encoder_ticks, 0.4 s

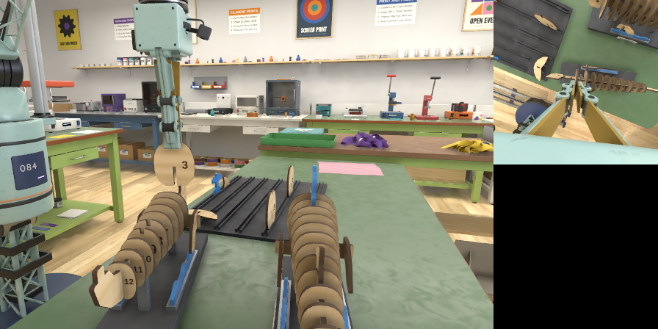R joints 18 44 87 2 50 -34, 856 -262 269, 0 2 -100, 26 -96 -2, 4. Torso joints 150. Camera 1202 -857 363, -29 93 -22, 95 30 0
2253,2544,3036,2066,2614,1657,4,150

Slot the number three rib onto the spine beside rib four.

2257,2559,3045,2049,2588,1664,0,150
